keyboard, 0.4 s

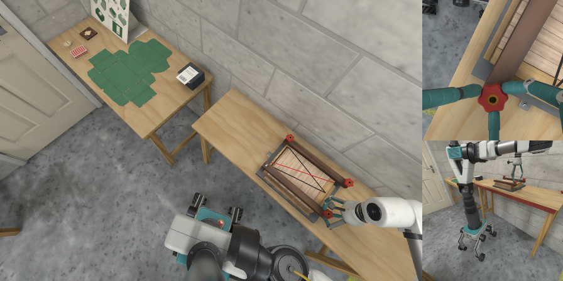R 473 861 15, 0 100 0, 71 0 70, 30, tips 0 -22 198, 20 8 199, -17 12 198. Base. Head 20 69. Camera 1787, -1 93 37, 100 1 0

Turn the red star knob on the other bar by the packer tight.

> r1 e49 z22 thumb 0 11 -7 index -14 -6 -12 middle 13 -9 -13
